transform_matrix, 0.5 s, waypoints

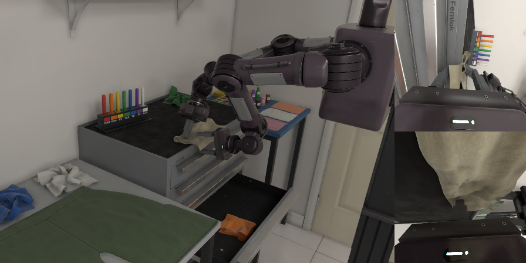R 617 85 977, -5 57 -82, -100 -9 0, 0. L 539 98 973, 97 7 -23, 23 1 97, 58. Base. Camera -101 1172 1545, 48 -79 -39, -84 -54 7
right matrix: 0.071 -0.996 -0.049 0.617 -0.818 -0.087 0.569 0.085 -0.571 -0.001 -0.821 0.977; gripper: 0.000
left matrix: -0.065 0.227 0.972 0.539 0.998 0.009 0.065 0.098 0.006 0.974 -0.228 0.973; gripper: 0.058
base: 0.000 0.000 0.000

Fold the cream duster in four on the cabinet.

right matrix: 0.065 -0.997 -0.051 0.618 -0.821 -0.082 0.565 0.084 -0.567 0.005 -0.823 0.976
left matrix: -0.065 0.219 0.973 0.537 0.998 0.017 0.063 0.099 -0.002 0.976 -0.220 0.980; gripper: 0.018
base: 0.001 -0.001 0.000
